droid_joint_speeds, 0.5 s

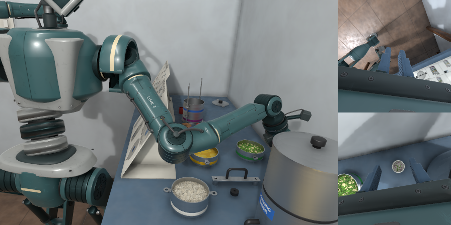R joints -52 34 84 94 -133 77 -156, 29 -774 124, 11 -52 -85, -98 -19 -1, 62. L joints 128 46 -114 98 -64 92 101, 452 232 320, -1 0 -100, 80 -59 -1, 18. Torso joints 362. Base. Camera -665 -463 521, 92 12 -38, 14 -99 5

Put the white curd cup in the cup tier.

[0.13, 0.23, -0.24, 0.00, -0.06, 0.02, 0.12, 0.43, -0.01, 0.00, 0.00, 0.00, 0.00, -0.01, 0.00, 0.84, 0.002, -0.016, 0.010, -0.160]
